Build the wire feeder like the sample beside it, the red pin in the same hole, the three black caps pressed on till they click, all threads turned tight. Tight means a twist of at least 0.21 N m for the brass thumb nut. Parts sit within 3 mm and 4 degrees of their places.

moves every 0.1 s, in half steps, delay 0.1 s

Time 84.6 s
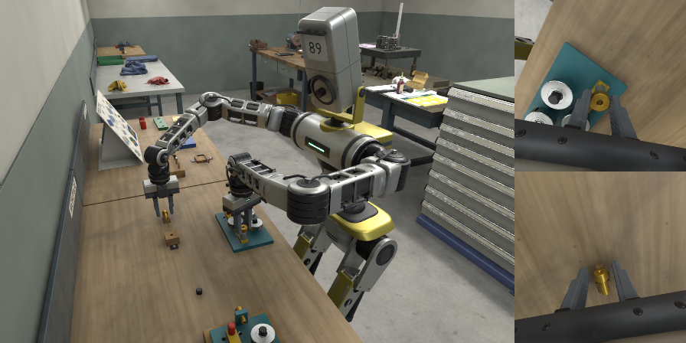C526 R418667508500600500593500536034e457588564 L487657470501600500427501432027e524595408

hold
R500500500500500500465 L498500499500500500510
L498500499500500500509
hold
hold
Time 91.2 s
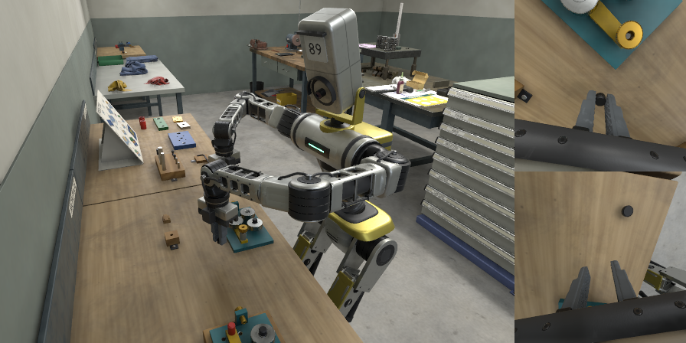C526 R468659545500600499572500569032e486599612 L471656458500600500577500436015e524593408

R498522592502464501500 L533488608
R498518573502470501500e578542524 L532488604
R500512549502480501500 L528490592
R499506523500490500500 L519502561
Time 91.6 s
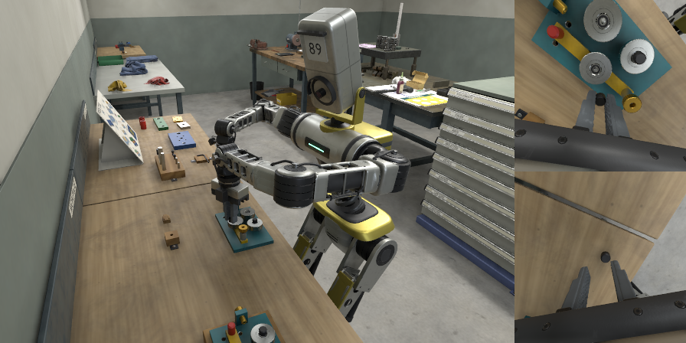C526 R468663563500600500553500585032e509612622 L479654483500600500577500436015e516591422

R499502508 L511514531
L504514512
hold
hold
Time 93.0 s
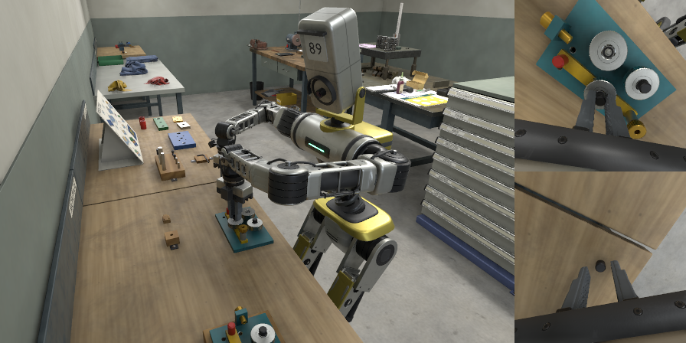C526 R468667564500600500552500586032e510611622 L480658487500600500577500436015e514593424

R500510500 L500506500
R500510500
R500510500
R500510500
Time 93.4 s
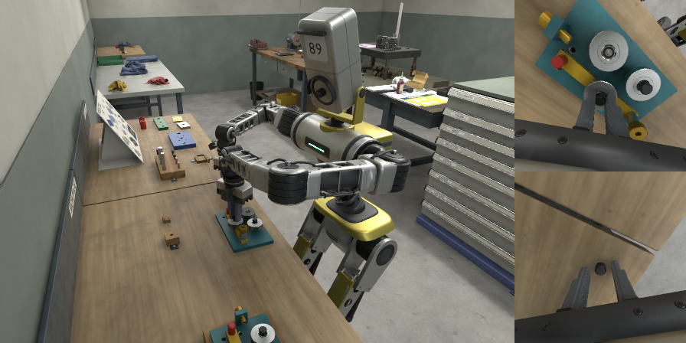C526 R468669564500600500552500586032e510611623 L480659487500600500577500436015e514593425

hold
hold
hold
L500500500
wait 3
L500500500500500500510
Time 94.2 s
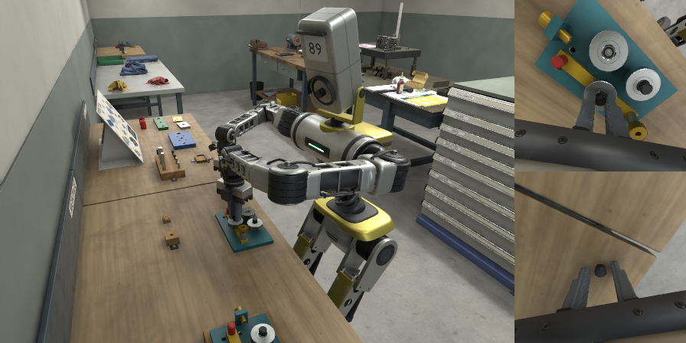C526 R468670564500600500552500586032e510611623 L480659487500600500577500436015e514593425

L500500500500500500508
hold
hold
L500498500
L500490500
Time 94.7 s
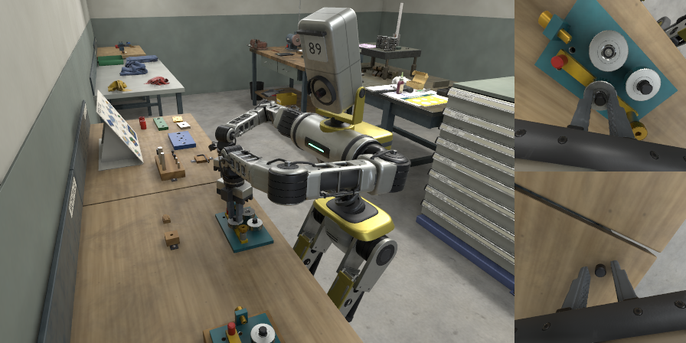C526 R468670564500600500552500586032e510611623 L480659487500600500577500436023e514593425

L500484500
L500482500
L500488500
L500494500
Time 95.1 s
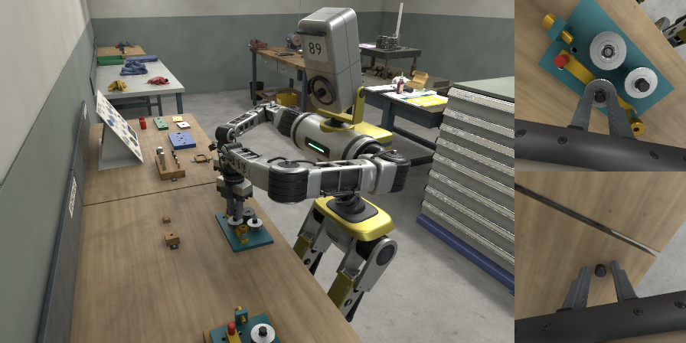C526 R468670564500600500552500586032e510611623 L480656487500600500577500436023e514592425

hold
hold
L498500499500500500477
hold
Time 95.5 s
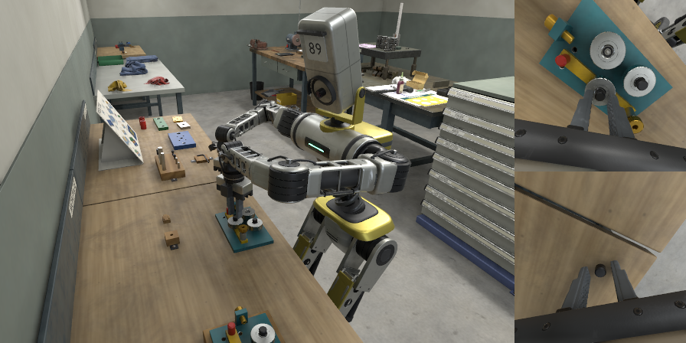C526 R468670564500600500552500586032e510611623 L480655487500600500577500436023e514592425

L500500500
hold
L500504500
L500512500
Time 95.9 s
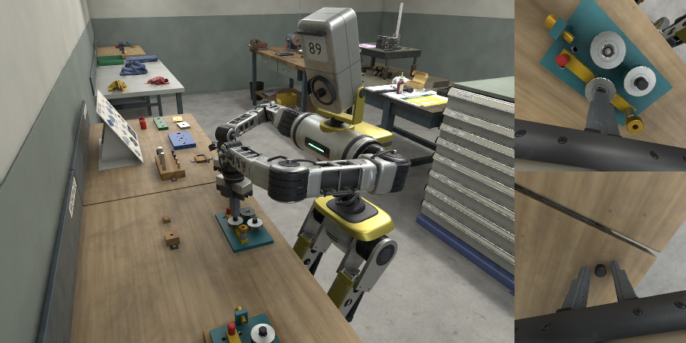C526 R468670564500600500552500586032e510611623 L480656487500600500577500436000e514592425

L500520500
L500526500
L500534500500500500500
L501538498
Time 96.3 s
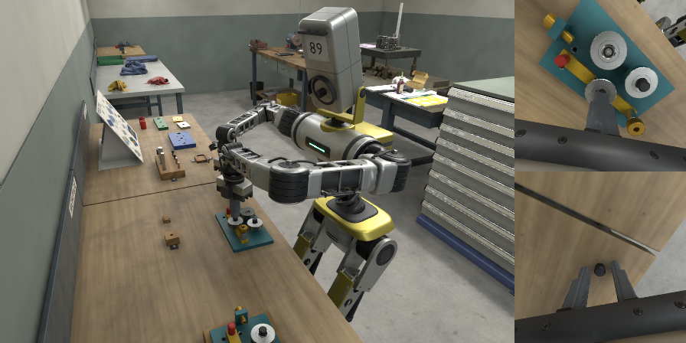C526 R468670564500600500552500586032e510611623 L480657487499600500577501436000e514593425

L501538498
hold
L501532498
L501512498
L501498498
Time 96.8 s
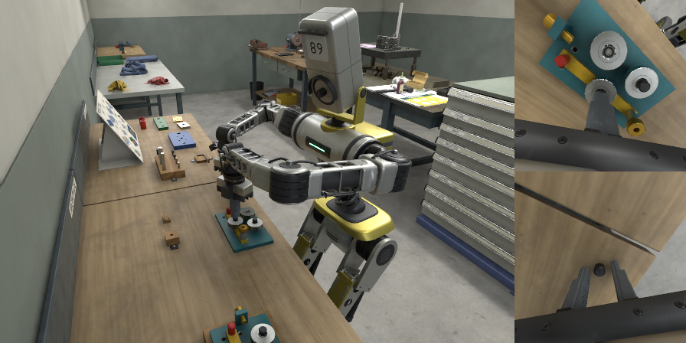C526 R468670564500600500552500586032e510611623 L480657487498600500577501436000e514593424

L500496500
R500498500 L500496500
hold
hold
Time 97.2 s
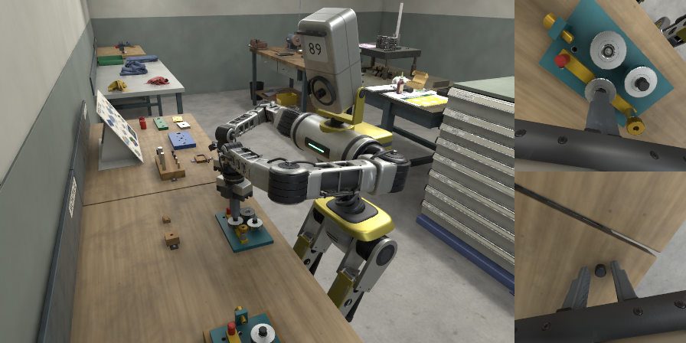C526 R468670564500600500552500586032e510611623 L480656487499600500577500436000e514593424

R500500500500500500468
hold
hold
hold
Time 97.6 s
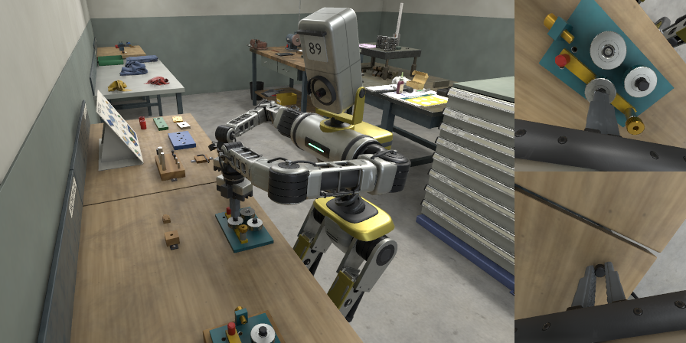C526 R468670564500600500552500586015e510611623 L480656487499600500577501436000e514593424

R500494500 L501496498
R499478497 L503484492
R495464484500496500500 L510474478500500500540
R488454456500490500500 L522472448e527478452
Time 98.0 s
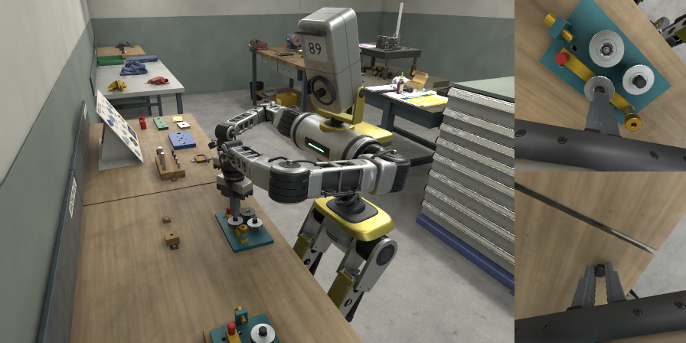C526 R468667563500600500551500586015e510611623 L480654486499600500577501436000e515592424

R483456427500486500500 L533476422e543478428
R485470402500482500500 L540476408e555482419
R499482392500478500500 L543476405e564488418
R522488391500474500500 L541474404e571488421
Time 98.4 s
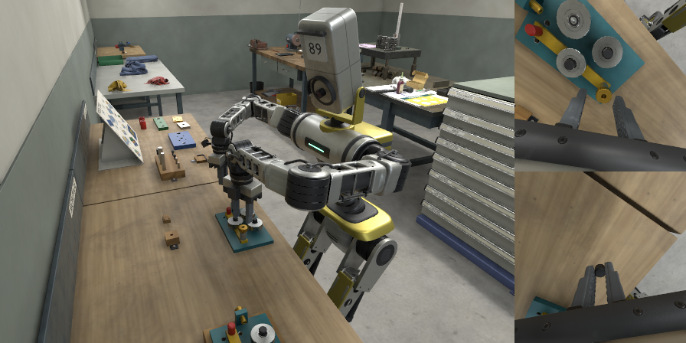C526 R465659547500600500541500591015e493603616 L488648470499600500577501436040e523588410

R542488394498474499500 L540474406e575490428
R556488397498474499500 L542474409
R559488400498474499500 L536478417499500497500
R561488400498474499500e434450378 L526484441
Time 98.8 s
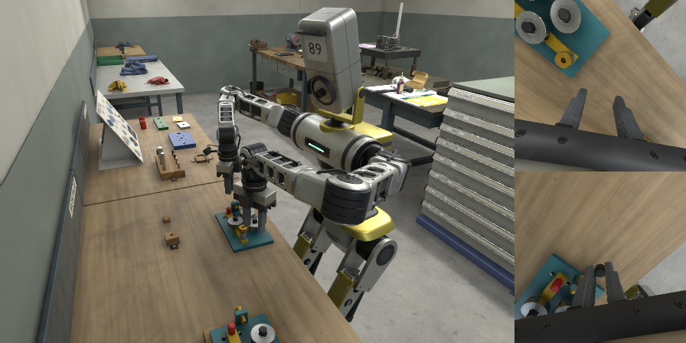C526 R474656525500600501523499597015e472590598 L496643450499600500577501436040e539586395

R561488402498476499500e446452372 L516492465
R557488407498478499500 L505496485
R547494423499480497500
R529506451498486499500 L500500500
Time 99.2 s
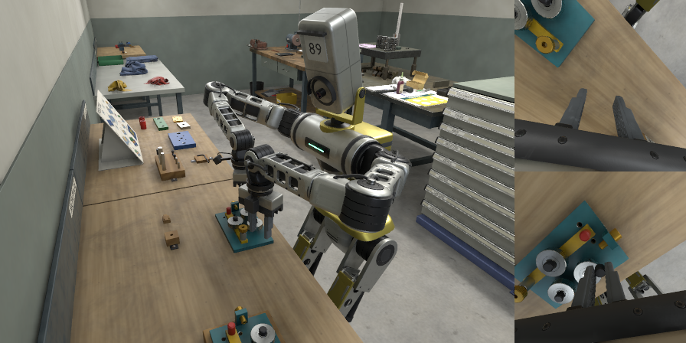C526 R487654505500600501506499600015e460580572 L499641444500600500577500436040e547586390

R515514475
hold
hold
R498500499
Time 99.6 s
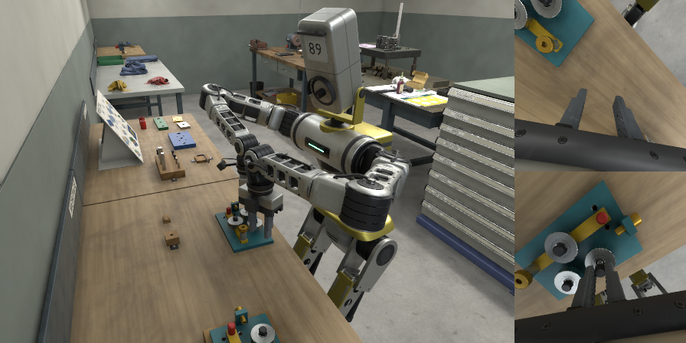C526 R490655500500600500502500600015e458580562 L499641444500600500577500436040e547586390

hold
R500502500
R500506500
R497508501
R498508499
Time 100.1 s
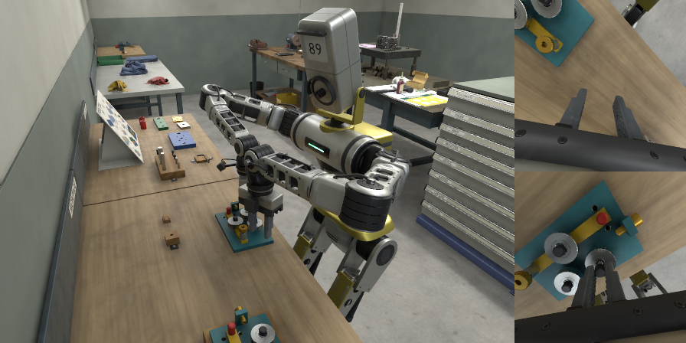C526 R490656500500600500502500600015e458580562 L499641444500600500577500436040e547586390

R500510500501500498500
R500510500
R500510500
R500512500
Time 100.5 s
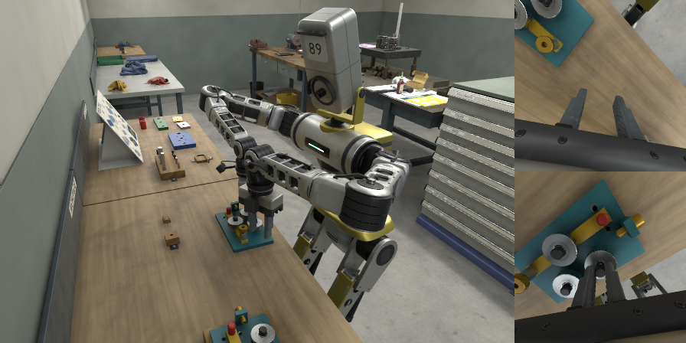C526 R489658500501600500502500600015e458581561 L499641444500600500577500436040e547586390

R498514499
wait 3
R500500500
hold
hold
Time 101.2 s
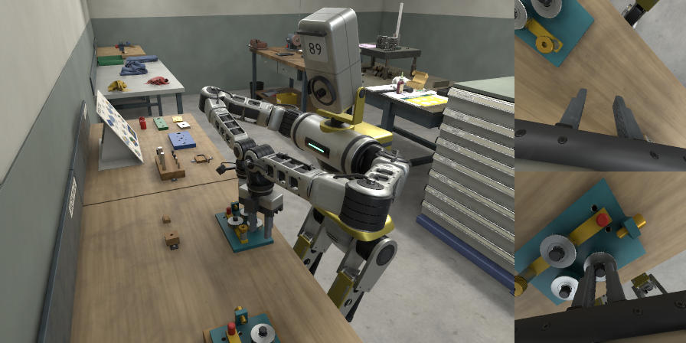C526 R489659500501600500502500600015e458582561 L499641444500600500577500436040e547586390

hold
R498500499500500500510
R498500499500500500508
hold
hold
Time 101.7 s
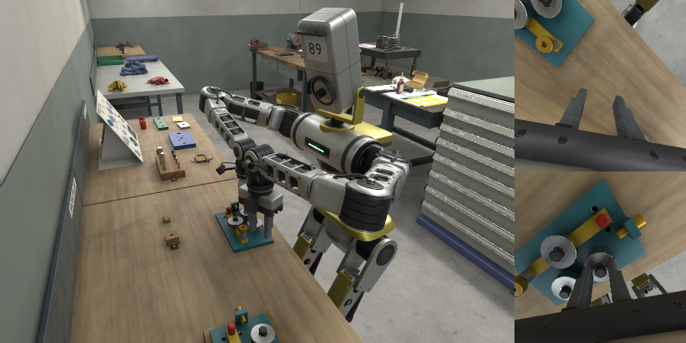C526 R489659500501600500502500600023e458582561 L499641444500600500577500436040e547586390

hold
R500492500
R500484500
R500484500
R502488501
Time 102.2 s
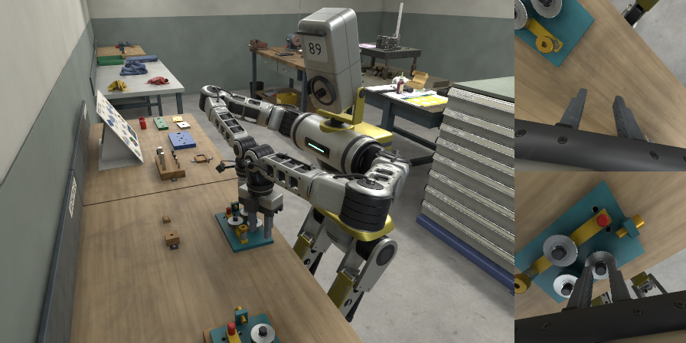C526 R489656500501600500502500600023e458581562 L499641444500600500577500436040e547586390

hold
hold
R500500500500500500477
hold
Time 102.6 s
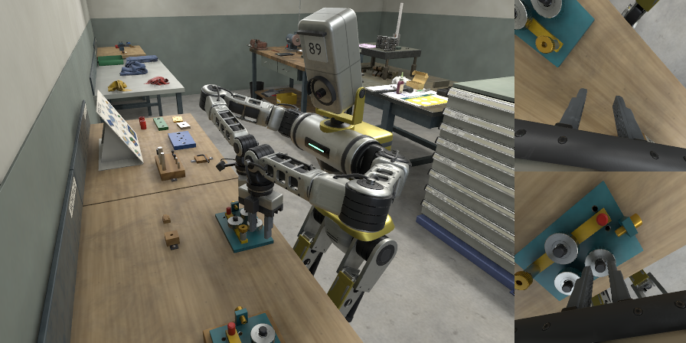C526 R489656500501600500502500600023e458581562 L499641444500600500577500436040e547586390

hold
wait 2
R500504500
R500512500
R500522500
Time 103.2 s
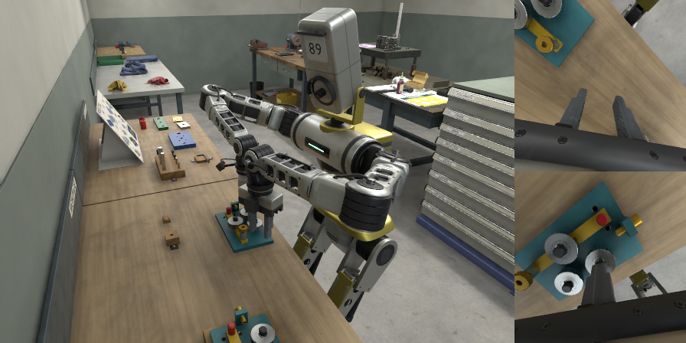C526 R489656500501600500502500600000e458581562 L499641444500600500577500436040e547586390

R500530500
R500538500
R500542500
hold
